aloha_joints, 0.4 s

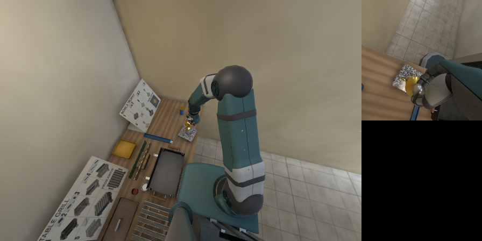R joints -30 41 110 29 143, 480 250 276, 23 55 -80, -32 -74 -60, 24, tips 15 27 124, 21 67 125, 4 66 125. Torso joints 869. Camera 6 191 1026, 51 13 -85, 26 -97 0
[-0.520, 0.715, 1.925, 0.507, 2.494, 0.25, 0.015, 0.027, 0.124, 0.021, 0.067, 0.125, 0.004, 0.066, 0.125, 0.869]

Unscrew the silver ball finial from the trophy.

[-0.479, 0.738, 1.873, 0.531, 1.849, 0.10, 0.016, 0.041, 0.121, 0.021, 0.058, 0.123, 0.004, 0.062, 0.124, 0.869]
